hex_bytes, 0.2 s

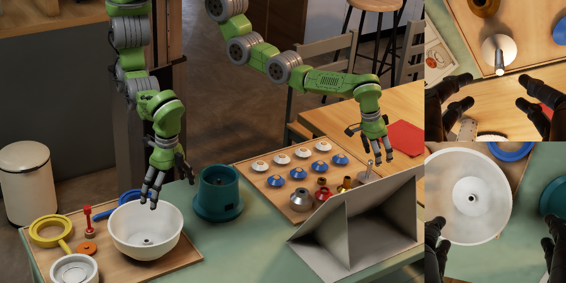R -102 960 1292, 0 100 0, 66 0 75, 126, tips 18 -74 147, 18 74 147, -18 74 147, -18 -74 147. L 547 1023 1583, 30 95 5, -18 0 98, 60, tips 18 38 147, 18 -38 147, -18 -38 147, -18 38 147. Base. Camera 1144, 1 53 85, 100 -2 0

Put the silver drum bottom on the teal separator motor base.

80080080080080080000080080080080080080080080080080080080085B836902800800800A0F8007967FC8008677FB8008667FB80079A7FB800800800
